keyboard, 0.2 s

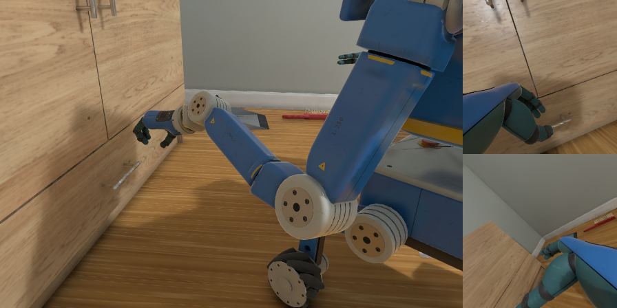R 376 187 1166, -99 6 -14, -13 11 99, 96, tips 15 -12 123, 21 106 124, 4 106 125. L -196 336 853, -29 81 51, 93 37 -7, 28, tips 15 -26 124, 21 -68 125, 4 -68 125. Base. Camera 519, 0 40 92, 100 1 0

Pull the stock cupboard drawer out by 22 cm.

L> a14 f15 w6 k6 q2 j5
